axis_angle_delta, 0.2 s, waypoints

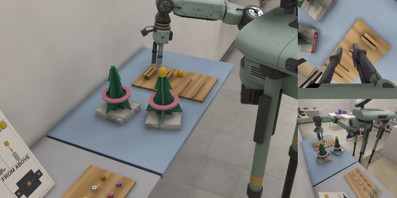R 696 33 130, 1 20 -98, 85 -52 -10, 29. Base. Camera -349 993 911, 63 -54 -57, -68 -73 -6

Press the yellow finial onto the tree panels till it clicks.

position: -1.4 -4.6 -0.9; rotation: 0.47 -0.87 0.11 4.5
